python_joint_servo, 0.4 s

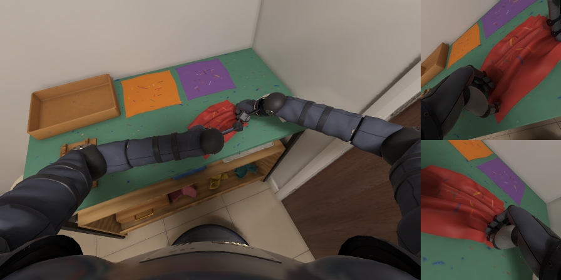R joints 59 39 -84 88 49 -41 33, 589 -128 795, -1 5 -100, 88 47 1, 0, tips 14 45 122, 21 53 125, 4 55 124, -12 50 121, -27 52 109. L joints 47 17 -82 101 12 -102 104, 479 33 795, 2 -1 -100, -88 -47 -2, 36, tips 15 -19 124, 21 -69 125, 4 -70 125, -12 -68 122, -28 -73 109. Torso joints 707. Base. Head 0 58. Camera 119 0 1404, 53 0 -85, 0 -100 0
right.servo_j([1.037, 0.680, -1.470, 1.528, 0.855, -0.712, 0.577])
right.gripper.move(0.000)
right.move_thumb(0.014, 0.045, 0.122)
right.move_index(0.021, 0.053, 0.125)
right.move_middle(0.004, 0.055, 0.124)
right.move_ring(-0.012, 0.050, 0.121)
right.move_little(-0.027, 0.052, 0.109)
left.servo_j([0.827, 0.296, -1.434, 1.763, 0.212, -1.773, 1.818])
left.gripper.move(0.036)
left.move_thumb(0.015, -0.019, 0.124)
left.move_index(0.021, -0.069, 0.125)
left.move_middle(0.004, -0.070, 0.125)
left.move_ring(-0.012, -0.068, 0.122)
left.move_little(-0.028, -0.073, 0.109)
torso.move(0.707)
base.move(0.000, 0.000, 0.000)
head.move(0.002, 1.014)

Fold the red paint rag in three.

right.servo_j([1.036, 0.680, -1.470, 1.526, 0.857, -0.711, 0.575])
right.move_thumb(0.017, 0.049, 0.120)
right.move_index(0.020, 0.049, 0.123)
left.servo_j([0.819, 0.292, -1.440, 1.769, 0.203, -1.783, 1.826])
left.gripper.move(0.023)
left.move_thumb(0.015, -0.026, 0.124)
left.move_index(0.021, -0.063, 0.125)
left.move_middle(0.004, -0.062, 0.125)
left.move_ring(-0.012, -0.058, 0.122)
left.move_little(-0.028, -0.064, 0.109)
head.move(0.003, 1.013)
